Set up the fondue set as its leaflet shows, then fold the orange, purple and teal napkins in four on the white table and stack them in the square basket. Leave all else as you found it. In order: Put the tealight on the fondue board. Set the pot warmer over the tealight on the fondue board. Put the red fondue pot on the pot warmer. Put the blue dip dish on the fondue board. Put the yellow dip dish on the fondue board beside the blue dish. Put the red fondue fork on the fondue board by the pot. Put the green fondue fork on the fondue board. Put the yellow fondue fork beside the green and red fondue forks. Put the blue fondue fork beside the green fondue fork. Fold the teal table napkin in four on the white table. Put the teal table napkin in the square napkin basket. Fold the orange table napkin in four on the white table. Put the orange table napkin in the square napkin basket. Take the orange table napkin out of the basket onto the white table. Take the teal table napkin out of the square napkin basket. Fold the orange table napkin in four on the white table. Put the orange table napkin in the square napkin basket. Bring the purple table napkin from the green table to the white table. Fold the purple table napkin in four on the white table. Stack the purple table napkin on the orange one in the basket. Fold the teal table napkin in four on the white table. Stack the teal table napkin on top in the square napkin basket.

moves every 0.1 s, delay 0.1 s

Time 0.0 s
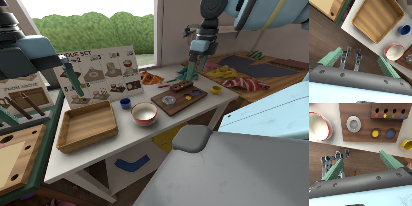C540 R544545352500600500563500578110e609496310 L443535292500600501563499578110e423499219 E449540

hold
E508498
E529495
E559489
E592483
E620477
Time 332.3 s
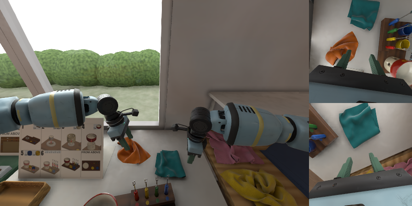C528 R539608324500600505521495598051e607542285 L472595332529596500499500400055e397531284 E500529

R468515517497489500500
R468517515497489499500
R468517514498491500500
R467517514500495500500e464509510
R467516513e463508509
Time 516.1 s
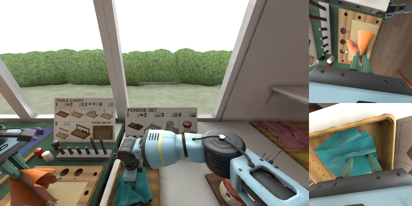C528 R476638312500600500500500600044e549561294 L398582292500600500497500400009e356544229 E500529

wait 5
R500502500
R500505500
hold
hold
hold
R500502499500500500493
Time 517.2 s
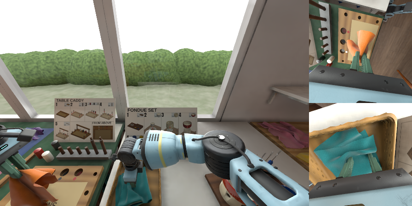C528 R476639312499600500500500600044e549562294 L398582292500600500497500400009e356544229 E500529

hold
hold
hold
R500502500499500499493
hold
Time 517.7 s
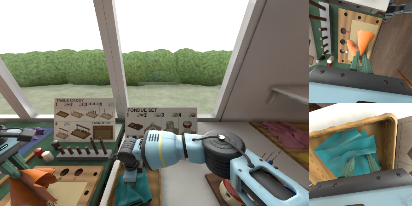C528 R476639312499600501500499600031e549562294 L398582292500600500497500400009e356544229 E500529

hold
hold
R500502499500500500492
hold
hold
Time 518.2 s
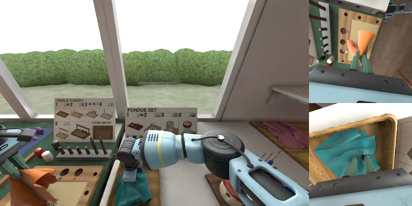C528 R476639312500600501500499600023e548562294 L398582292500600500497500400009e356544229 E500529

hold
R501502500499500500494
hold
hold
R501502499500500500495
hold
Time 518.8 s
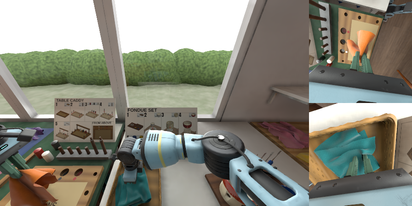C528 R476639312500600500500500600017e548562294 L398582292500600500497500400009e356544229 E500529

hold
hold
R500502499499500500494
R500502499499500500494
R500502499500500500495
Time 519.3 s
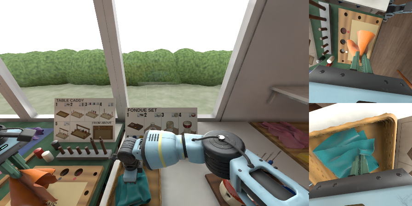C528 R476639312500600500500500600004e549562294 L398582292500600500497500400009e356544229 E500529

hold
hold
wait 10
R501495499
R502487499
R503479499
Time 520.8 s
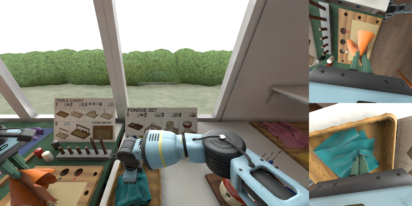C528 R476637312500600501500499600002e549561294 L398582292500600500497500400009e356544229 E500529

R504474498
R504472498e506482503
R504471498e506481503
R504472497e507483502
R505473497e507484502
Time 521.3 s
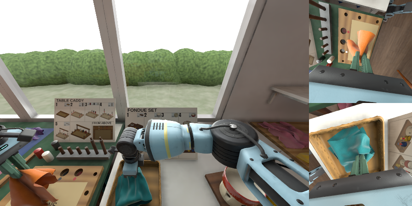C528 R478623311500600501500499600002e553553296 L398582292500600500497500400009e356543229 E500529

R504471497
R504472497
R505472497
R505472496
R505473496
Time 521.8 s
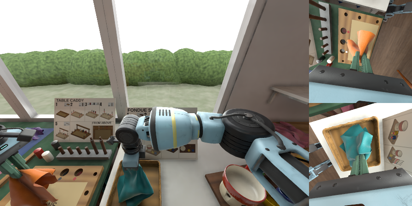C528 R481608309500600501500499600002e557545297 L398582292500600500497500400009e356544229 E500529

R505474496
R505479497
R503486498e503489499
hold
R500498500
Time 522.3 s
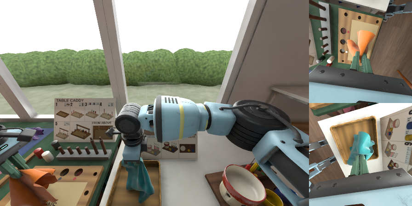C528 R483597308500600501500499600002e560538297 L398582292500600500497500400009e356544229 E500529

hold
R500500500
hold
hold
hold
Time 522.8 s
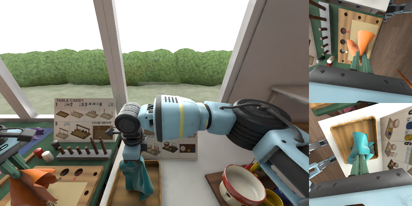C528 R483597308500600500500500600002e560537296 L398582292500600500497500400009e356544229 E500529

hold
hold
hold
hold
hold
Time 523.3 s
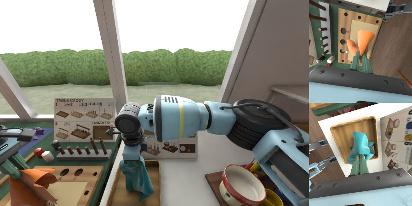C528 R483597308500600500500500600002e560538296 L398582292500600500497500400009e356544229 E500529

hold
hold
hold
R500491500501501500500
R501481500503501500500
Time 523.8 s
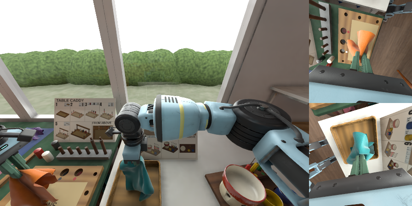C528 R483596308500600501500499600002e560538296 L398582292500600500497500400009e356544229 E500529

R502471500505500500500
R503466500505499500500
R505463501506500500500
R506464502506500499500e506474494
R506464502506500499500
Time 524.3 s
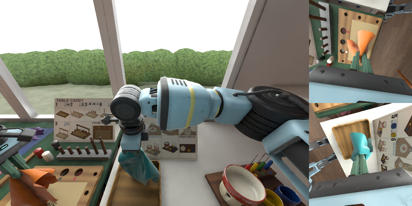C528 R485580308500599510500490599002e562529295 L398582292500600500497500400009e356544229 E500529

R507464502506500500500
R509465502506501500500
R510465503505503500500
R511466503503504501500
R513466504502505501500
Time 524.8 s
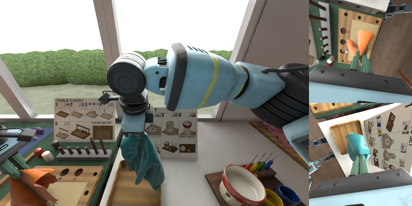C528 R489561309500598520503480598002e565517292 L398582292500600500497500400009e356544229 E500529

R515467506502505501500e513482491
R517468506502505501500
R522472507502506501500
R525477508502507501500
R530486509502505501500
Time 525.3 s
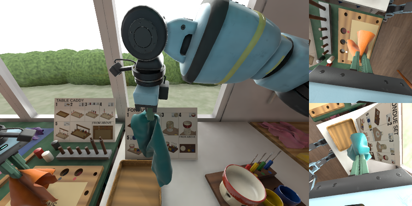C528 R499544313500597524513477596002e572509287 L398582292500600500497500400009e356544229 E500529

R534495509501503501500
R536499508
R536500506e531504493
R535500505e530504492
R536500505e530505491
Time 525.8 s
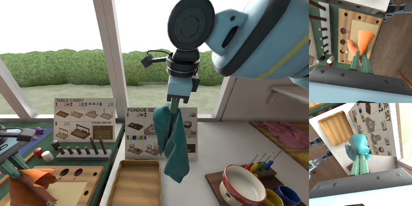C528 R518541317500597525517476595002e588510284 L398582292500600500497500400009e356543229 E500529

R536500504
R535501504
R527500503
R518500502
R509500501
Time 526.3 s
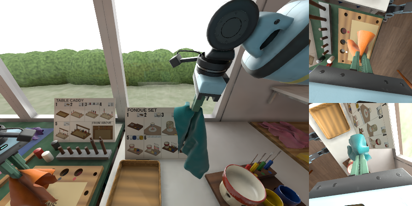C528 R534542319500597525517476595002e602513280 L398582292500600500497500400009e356544229 E500529

hold
hold
hold
hold
hold
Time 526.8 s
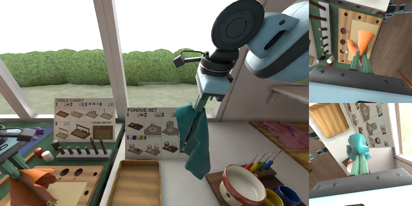C528 R536542319500597525517475595002e604514279 L398582292500600500497500400009e356544229 E500529

hold
hold
hold
hold
hold
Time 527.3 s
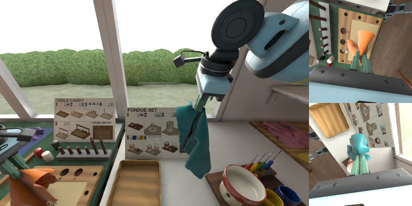C528 R536542319500597525517475595002e604514279 L398582292500600500497500400009e356544229 E500529

hold
hold
hold
hold
hold
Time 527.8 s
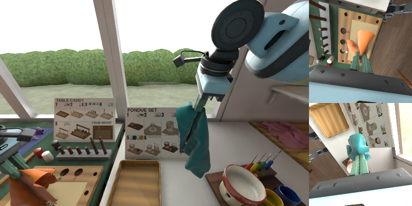C528 R536542319500597525517475595002e604514279 L398582292500600500497500400009e356544229 E500529

hold
hold
hold
hold
hold
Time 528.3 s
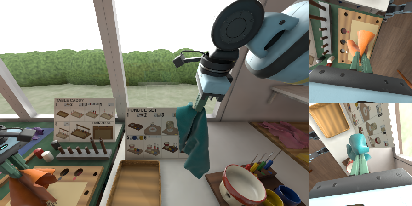C528 R536542319500597525517475595002e604514279 L398582292500600500497500400009e356544229 E500529

hold
hold
hold
hold
hold
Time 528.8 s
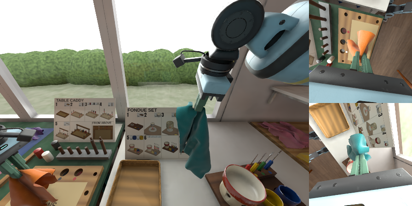C528 R536542319500597525517475595002e604514279 L398582292500600500497500400009e356544229 E500529

hold
hold
hold
hold
R499501491499499500500
R499503482497499500500e503492494
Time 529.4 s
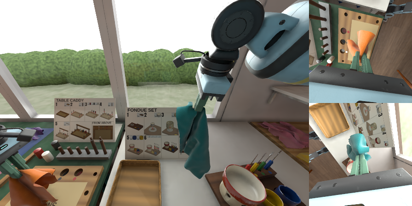C528 R536542319500597525517475595002e604514279 L398582292500600500497500400009e356544229 E500529

R498506474496499500500e506488490
R498509470495499500500e507492491
R498513469494498500500
R498515470493498500500
R499518471494498499500
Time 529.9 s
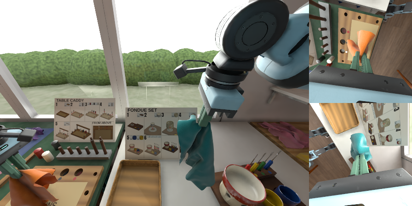C528 R535547304500599517514484598002e607511276 L398582292500600500497500400009e356544229 E500529

R499521474494498499500
R499525478
R500527482
R500530485
R500531488e505510501
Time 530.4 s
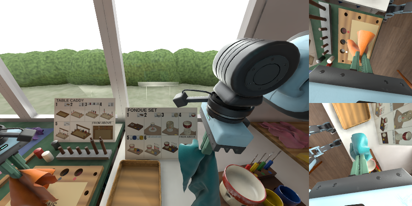C528 R535559292500599510512490599002e610516276 L398582292500600500497500400009e356544229 E500529

R500532493e504511502
R500532498e503514504
R500532502e502515505
R500532505e501521507
R500532507e501524508 Le500498500
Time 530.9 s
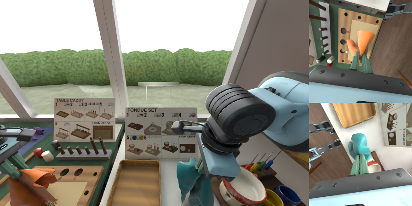C528 R534576290500599510512490599002e611523278 L398582292500600500497500400009e356544229 E500529

R500532509e501522506
R500531511e501516504
R501532511e499517504
R500530512499499500500
R500530513498499500500
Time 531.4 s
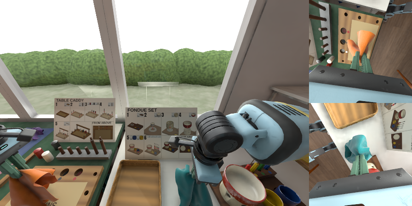C528 R535594295500600510512490599002e611534281 L398582292500600500497500400009e356543229 E500529

R500529515498499500500
R501528516498498500500
R501527517498498500500
R501527518498498500500
R500527518498498500500
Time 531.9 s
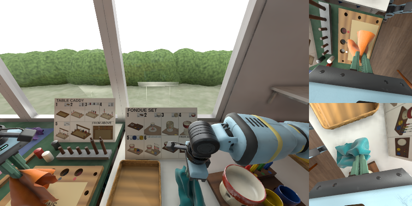C528 R535609304500600505509495599002e610544284 L398582292500600500497500400009e356543229 E500529

R500527518498499500500
R500527518e493511504
R500526518e493510504
R500527519e492512504
R500526518
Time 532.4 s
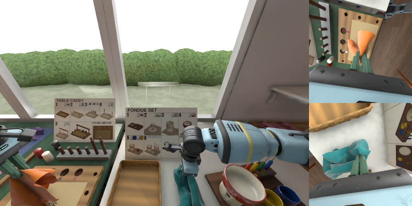C528 R535624313500600502507498600002e606551286 L398582292500600500497500400009e356543229 E500529

R500519514
R500513509
R500506505
hold
R500500500
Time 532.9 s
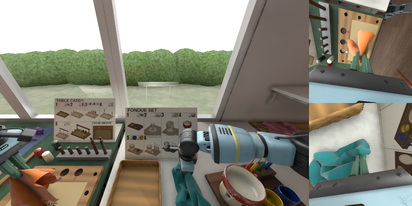C528 R534632319500600503508497600002e603556287 L398582292500600500497500400009e356543229 E500529

hold
hold
hold
R500499501500500500511
R500497502500500500532
R500494502
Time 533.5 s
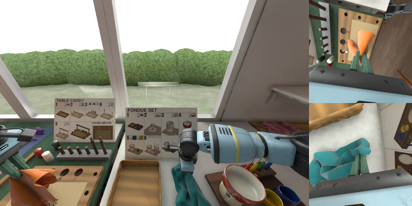C528 R535632319500600503508497600011e603556287 L398582292500600500497500400009e356543229 E500529

R500491502500500500523
R501486501
R501480500500500500504
R501476499
R502475499500500500504
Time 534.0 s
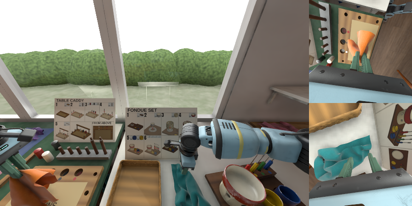C528 R535624320500600503507497600045e604553287 L398582292500600500497500400009e356543229 E500529

R502476498e503485499
R501477498
R501482499
R501488499
R501495500
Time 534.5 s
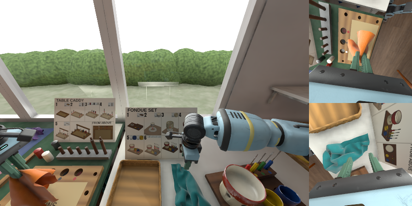C528 R536612319500600503508497600049e606546286 L398582292500600500497500400009e356543229 E500529

R500498500
hold
R500500500
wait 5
R502493499500501500500 L509499501
R504486498500502500500 L520498503
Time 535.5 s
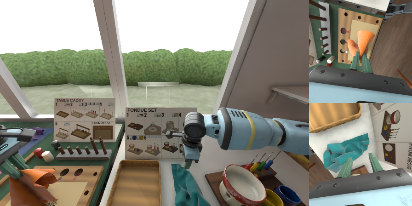C528 R536611319500600503508497600049e606545286 L398582292500600500497500400009e356543229 E500529

R507480497500503500500 L530497505e505491523
R509477496500504500500 L535497507e507489528
R511475496501505501500 L537497508500499500500e511490531
R513478494500505500500 L537498508e512492532
R514477494500505500500 L537497509e514490532
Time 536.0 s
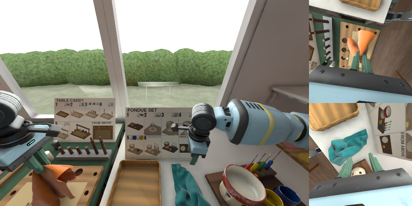C528 R541600317500600504515496599049e610541283 L416580295500600500498500400009e360539241 E500529

R515479493500504500500 L536498510501499500500e516490532
R516481493501505500500 L536498511e517490531
R517483492500505500500 L537499512
R517485493500505500500 L536499513500499499500
R518487492500505500500 L535500514
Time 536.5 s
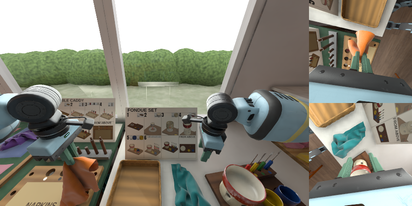C528 R549589313500600505523496597049e618536277 L435579301500600500499500400009e369534259 E500529

R520488491501506501500 L535500515501500500500
R521490490501508501500 L535500516503500500500
R523491489501510501500 L535500517503500500500e527493525
R524491489501510500500e518496478 L533501518503500500500e526493522
R526491488501510500500 L533502518504500500500e527496521
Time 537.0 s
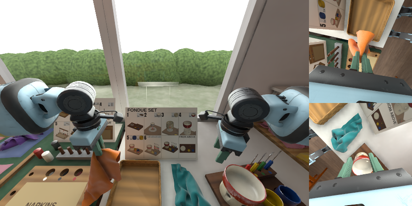C528 R559584309499600506536494593049e627535268 L452579308500600502500502400009e383531274 E500529

R527492488501510501500 L533502519504500500500e528497520
R530494486501510501500 L533503520503500499500e530497519
R531494485501510501500 L533502521503500499500e531499518
R532495485501510501500 L532502521504500500500e530500516
R531497485501510501500 L530504520504500500500e531501515
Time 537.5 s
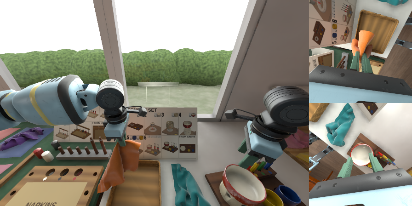C528 R576580301499600509554493584049e637535252 L472580320500600508500508400009e399530285 E500529

R525499488501507500500 L523503516e523500510
R517499492500505500500 L515502511502500500500
R508499496 L507501507
hold
hold
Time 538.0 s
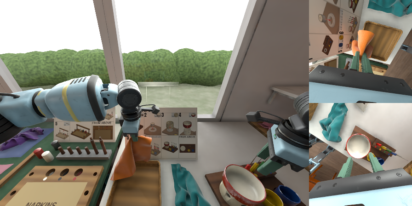C528 R586579296500599510562492578049e643538240 L481582327500599512500512401009e410530290 E500529

hold
hold
hold
hold
hold
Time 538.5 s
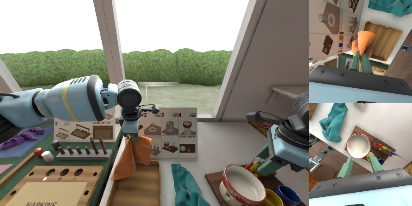C528 R586579296500599510562492578049e643538240 L481582327500599512500512401009e410530290 E500529

hold
hold
hold
hold
hold
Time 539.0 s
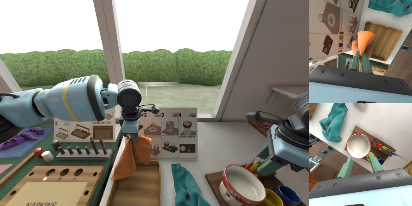C528 R586579296500600510562492578049e643538240 L481582327500599512500512401009e410530290 E500529

hold
hold
hold
hold
hold
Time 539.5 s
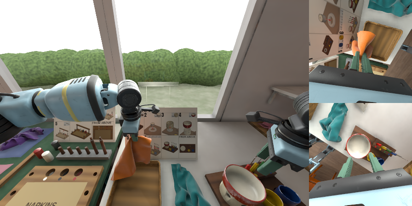C528 R586579296500600510562492578049e643538240 L481582327500599512500512401009e410530290 E500529

L496492498501502500500
L491484497501504500500
L488477496502506501500
L487473496503508502500
L489470497503509502500
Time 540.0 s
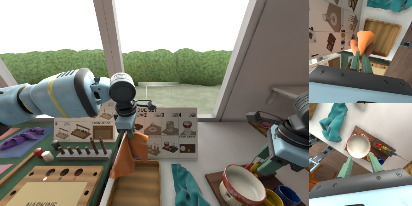C528 R586579296500599510562492578049e643538240 L477574325500599515493515401009e407527288 E500529

L491468497503509501500
L494467498503510502500e496482492
L497467500503511502500
L500467500503512503500
L503467500504514504500
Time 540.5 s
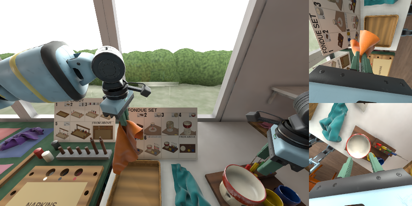C528 R586579296500599510562492578049e643538240 L473557324500598521474520406009e404519284 E500529

L507467500504515504500
L509468500504514503500
L511469501504514503500e513482497
L513471501503513504500
L512478500502510503500
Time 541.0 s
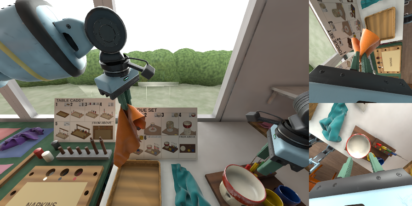C528 R586579296500599510562492578049e643539240 L478540324500596528448523418009e409511283 E500529

L509485500502506501500
L504493501501503500500
hold
hold
hold
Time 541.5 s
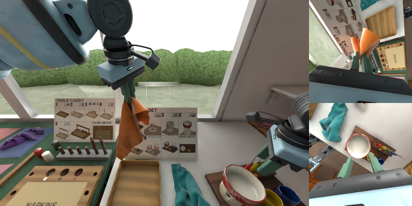C528 R586579296500600510562492578049e643538240 L481534324500596529441524423008e413508283 E500529

hold
hold
hold
hold
hold
